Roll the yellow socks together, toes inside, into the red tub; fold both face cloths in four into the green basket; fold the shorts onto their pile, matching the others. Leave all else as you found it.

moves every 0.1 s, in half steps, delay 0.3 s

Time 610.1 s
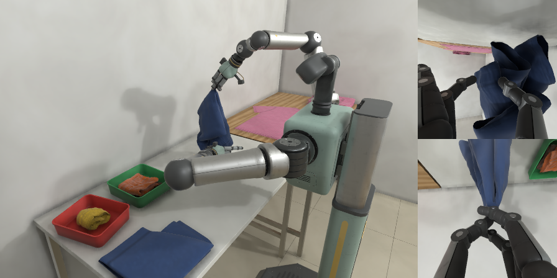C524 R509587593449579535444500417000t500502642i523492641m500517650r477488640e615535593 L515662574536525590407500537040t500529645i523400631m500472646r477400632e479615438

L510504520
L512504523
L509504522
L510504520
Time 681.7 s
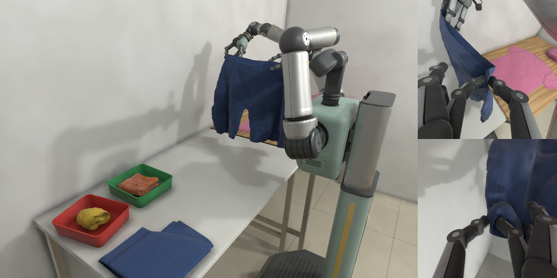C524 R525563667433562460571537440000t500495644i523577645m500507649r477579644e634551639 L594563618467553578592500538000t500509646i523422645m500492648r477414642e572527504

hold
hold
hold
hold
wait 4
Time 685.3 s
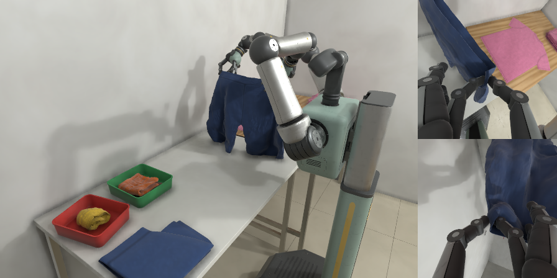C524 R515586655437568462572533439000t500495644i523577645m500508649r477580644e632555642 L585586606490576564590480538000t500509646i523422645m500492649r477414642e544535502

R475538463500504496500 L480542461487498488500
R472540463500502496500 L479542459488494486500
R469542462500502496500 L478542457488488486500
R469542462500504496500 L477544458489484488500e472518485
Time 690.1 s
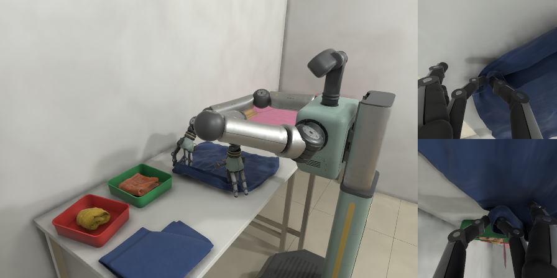C524 R457682571455579458577511438000t500497643i523577645m500509649r477583642e567604604 L525681525499600501457498590000t500510646i523422645m500493648r477414642e501584460

R492492502497506499500 L506506486
R492492497496506500500 L503508483497498495500
R492494497494506501500 L502508481
R493494495493506499500 L499508480499500494500
R492494493493506499500 L498508479499500494500
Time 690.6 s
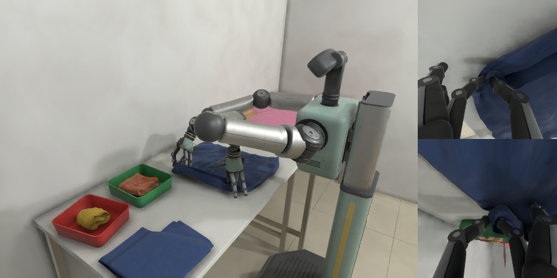C524 R457682569455578457578510438000t500497643i523577645m500509649r477582643e567605603 L524682523499600501457498590000t500510646i523422645m500493648r477414642e502586458

R493494490 L498508479
R495496489494506501500 L497508481497500495500
R495496491 L495508482
R495496491495504498500 L496508484500498496500
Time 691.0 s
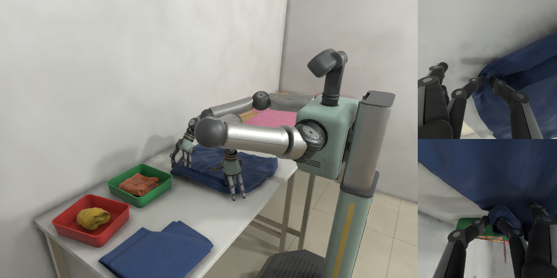C524 R456683567455577454577508437000t500497643i523577645m500509649r477581643e567607602 L523683521501600502457499590000t500510646i523422645m500493648r477414642e502588453

R495494491495504498500 L498506483
R496496493496504500500 L499504485
R499494498
hold
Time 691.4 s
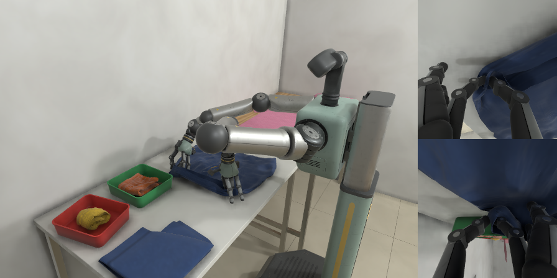C524 R455683563455575453577506436000t500497643i523577645m500509649r477580644e566608600 L520685518504600503457499590000t500510646i523422645m500493648r477414642e503590449

hold
hold
hold
R500494504497502499500t500519488i500501500m500459471r500498501 L506502495m500540472r500497498
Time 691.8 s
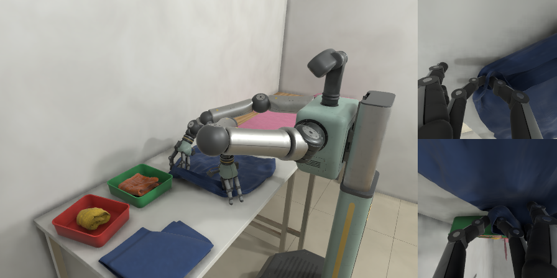C524 R455683562454575452577506436000t500497643i523577645m500509649r477580644e566609599 L520685517504600503457499590000t500510646i523422645m500493648r477414642e504591447

Rt500510493i500507497m500470481r500505498 L504502496t500482490i500493497m500528481r500496497
R501494502t500493499i500517491m500494493r500515491 Lt500501497i500486492m500504494r500489492
Rt500480502i500519488m500512498r500517489 Lt500514499i500481489m500486498
R502494504t500477502i500517488m500515498r500521485 Lt500517500m500483499r500484487
Rt500479502i500512491m500516499r500517487 L504500498499500498500t500517501i500488491m500481500r500489491
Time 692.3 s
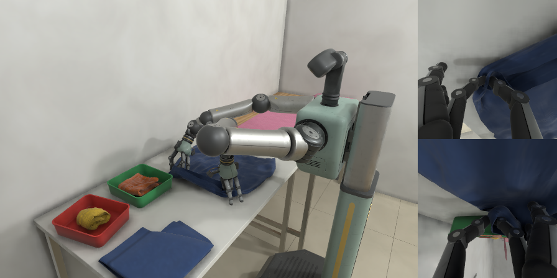C524 R455683562454574451577506436000t500496642i523583643m500509648r477583643e566609599 L519685517504600503457499590000t500510645i523417643m500492648r477412641e504591447

Rt500490501m500511500r500513489 Lt500512500i500492494
Rt500497500i500504497m500503500r500503497 Lt500504500m500497500
Rr500498502 Lt500499500
Rt500501500m500498500
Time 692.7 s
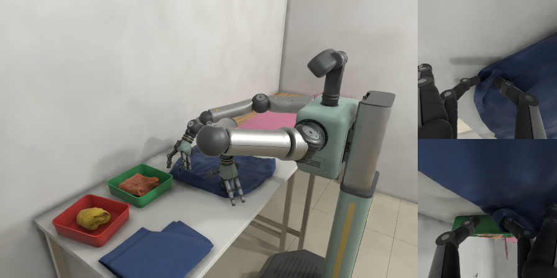C524 R454682563454574452576505435030t500475645i523601631m500523646r477603628e566609599 L520686516505600502457500590030t500525645i523402633m500477646r477400632e504591447

R505496497 Lm500502500
L502496499
hold
R506496499 L500496500
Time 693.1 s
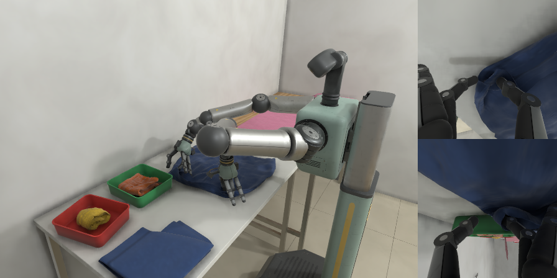C524 R454682563454574452576505435033t500474645i523603629m500525646r477604628e566609599 L520686516505600502457500590033t500526645i523399630m500475646r477397629e504591446

hold
hold
R504498500
hold
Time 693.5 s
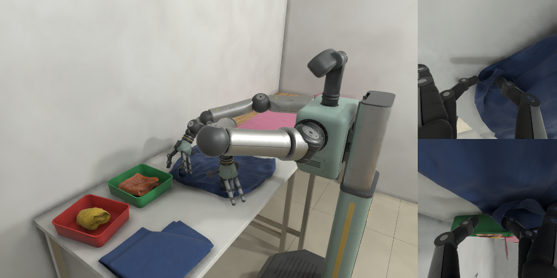C524 R455682562454574452576505435032t500475645i523603629m500524646r477603629e566609599 L519685516505600502457500590031t500525645i523399630m500476646r477397629e504591446

hold
R504496500
hold
L504498503
R504498500 L504496504
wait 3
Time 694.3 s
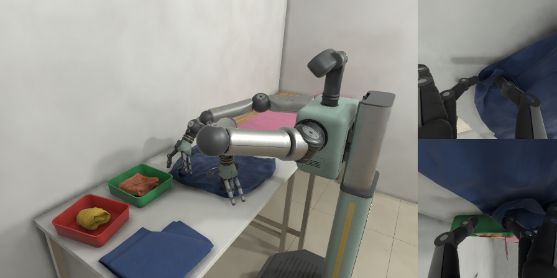C524 R455682562454574452576505435032t500475645i523603629m500524646r477603629e566608600 L520685516505600502457500590031t500525645i523399630m500476646r477397629e504591447

R504494500
R507482501504500498500 L501494502
R511464504508500494500 L500490500
R519450506511500490500 L502486499e504488498
R528442511514502488500 L501482497
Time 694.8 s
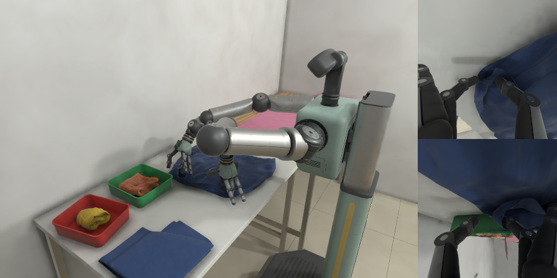C524 R455681562454575452576505435032t500475645i523603629m500524646r477603629e566607600 L520685517505600502457500590031t500525645i523399630m500476646r477397629e504591447

R539446523514500488500 L501480497
R547456530512498492500 L501482497
R552462536510500493500 L500482500
R554464536509500491500 L500480500
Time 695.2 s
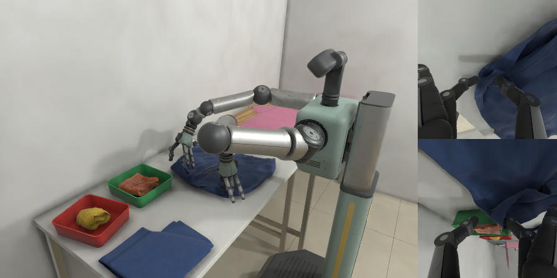C524 R460670565460583460576505436032t500475645i523603629m500524646r477603629e567595600 L519681516505600502457500590031t500525645i523399630m500476646r477397629e505588446

R553462534511498490500e522446516 L499480498
R552464532511498490500e522448512 L499482498e506482499
R550466533511498490500 L499482498e507478501
R551466535509500491500m500499501 L500480500e507480501
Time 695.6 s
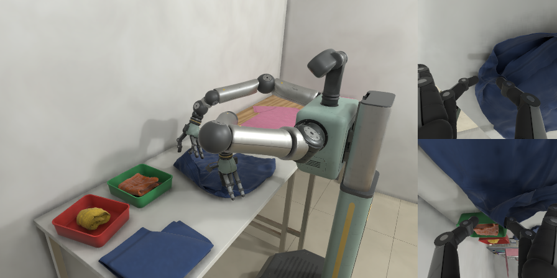C524 R471662573466588467577506436032t500475645i523603629m500524646r477603629e573582608 L518678516505600502457500590031t500525645i523399630m500476646r477397629e506587444

R552464536509500491500 L500480500499500503500
R554468536511498490500 L500482500
R554474536510498493500 L500482500
R554482536508498494500m500499500 L498482501498500501500
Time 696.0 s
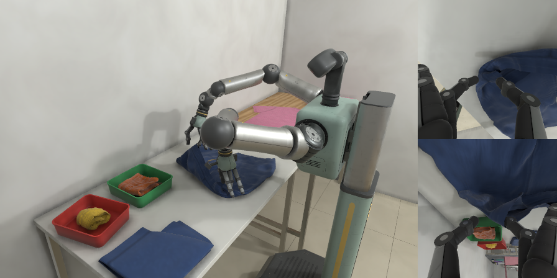C524 R482655580472592473578505437032t500475645i523603629m500524647r477603629e579572612 L518674516504600502457500590031t500525645i523399630m500476646r477397629e507583444

R557488541507500492500 L499480503
R557490543507500492500m500499499 L499480503499500503500e504484504
R557492541508498494500 L500482500e508478503
R557490536508498494500m500499499 L500482500e508478503
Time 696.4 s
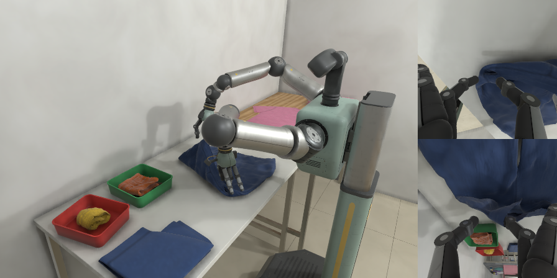C524 R493651589477595479579505438032t500475645i523603629m500524647r477603629e587565616 L517670516504600501457500590031t500525645i523399630m500476646r477397629e508581444

R557490538507500492500 L500482500498500501500
R559492542507500492500 L498482501
R557492543508498494500 L498480501499500503500
R556492539508498494500e530476505 L501480502
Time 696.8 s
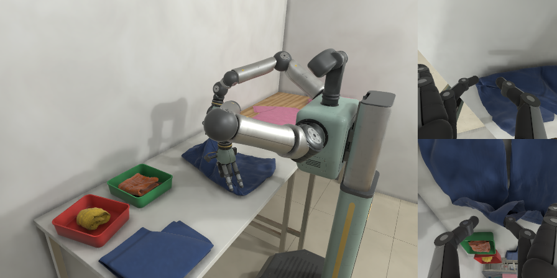C524 R506649597482597484579505439031t500475645i523603629m500523647r477603629e594559621 L516666516502600501457500590031t500525645i523399630m500476646r477397629e510577444

R557490538507500492500 L501482502
R557490538507500492500e530488514 L498482501499500503500e507480505
R553492538508500494500e524500521 L498482501e510474506
R547494535506500495500 L501484502e509480504
